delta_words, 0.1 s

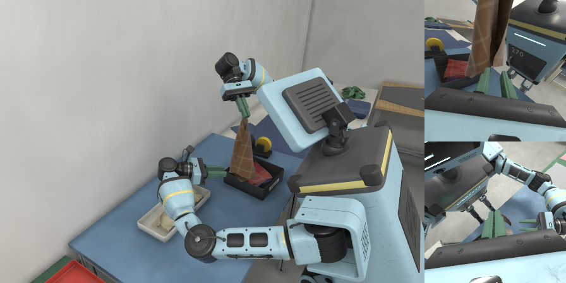R 117 421 917, 31 66 -69, -91 -1 -42, 2. L 34 639 872, 97 18 19, 19 0 -98, 24. Base. Camera 821, 0 50 86, 100 1 0

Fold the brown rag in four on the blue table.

R right 0 tipaway 0 close 2 L right 11 down 1 away 3 tipaway 0
